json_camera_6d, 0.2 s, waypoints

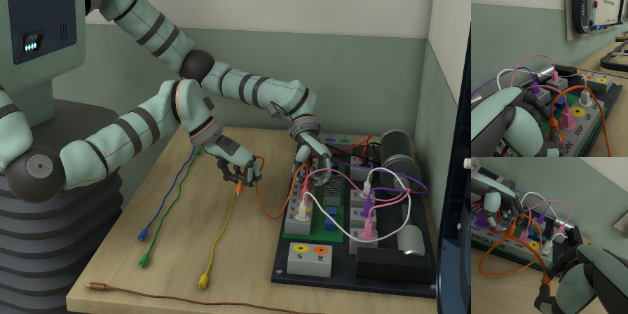R 13 54 1258, 11 80 60, 87 21 -44, 3, tips 15 27 91, 16 47 93, 5 38 53. L 142 58 1328, -34 93 -17, -81 -19 55, 9, tips 14 -24 90, 15 -55 92, 5 -37 62. Base. Camera 1484, 1 -92 -40
{"right": {"position": [0.013, 0.054, 1.258], "rotation": [0.473, -0.568, 0.674, 0.875, 0.211, -0.436], "gripper": 0.003, "thumb": [0.015, 0.027, 0.091], "index": [0.016, 0.047, 0.093], "middle": [0.005, 0.038, 0.053]}, "left": {"position": [0.142, 0.058, 1.328], "rotation": [-0.481, -0.328, -0.813, -0.810, -0.189, 0.555], "gripper": 0.009, "thumb": [0.014, -0.024, 0.090], "index": [0.015, -0.055, 0.092], "middle": [0.005, -0.037, 0.062]}, "base": [0.000, 0.000, 0.000]}

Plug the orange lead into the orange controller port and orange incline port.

{"right": {"position": [0.013, 0.054, 1.258], "rotation": [0.473, -0.568, 0.673, 0.875, 0.211, -0.437], "gripper": 0.000, "thumb": [0.017, 0.047, 0.079], "index": [0.020, 0.029, 0.078], "middle": [0.005, 0.038, 0.053]}, "left": {"position": [0.142, 0.054, 1.326], "rotation": [-0.519, -0.183, -0.835, -0.811, -0.201, 0.549], "gripper": 0.007, "thumb": [0.014, -0.026, 0.090], "index": [0.015, -0.053, 0.091], "middle": [0.005, -0.037, 0.062]}, "base": [0.000, 0.000, 0.000]}
